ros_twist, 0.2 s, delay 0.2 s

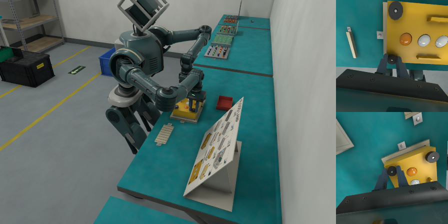R 379 -96 75, 0 0 -100, -99 16 0, 25. L 281 94 75, -1 -1 -100, -17 -99 1, 23. Base. Camera 583 -1194 826, -25 78 -57, 95 32 2

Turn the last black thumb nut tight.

right_twist: {linear: {x: 0.000, y: 0.000, z: 0.000}, angular: {x: 0.02, y: 0.00, z: -2.01}}
right_gripper: {position: 0.000}
left_twist: {linear: {x: 0.000, y: 0.000, z: 0.000}, angular: {x: 0.01, y: -0.01, z: -0.04}}
left_gripper: {position: 0.000}
cmd_vel: {linear: {x: 0.000, y: 0.000}, angular: {z: 0.00}}
